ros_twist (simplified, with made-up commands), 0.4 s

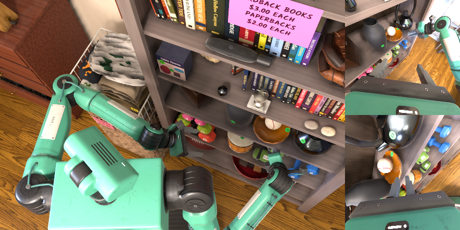R 293 -571 851, 72 -12 -68, -69 -26 -68, 16. L 294 -254 1023, 10 -73 -67, -99 -13 -1, 83. Camera -176 -305 2335, 41 10 -91, -1 -99 -11

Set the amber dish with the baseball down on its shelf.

right_twist: {linear: {x: -0.058, y: 0.020, z: 0.026}, angular: {x: 0.05, y: -0.09, z: 0.20}}
right_gripper: {position: 0.016}
left_twist: {linear: {x: 0.000, y: 0.000, z: 0.000}, angular: {x: 0.00, y: 0.00, z: 0.00}}
left_gripper: {position: 0.083}
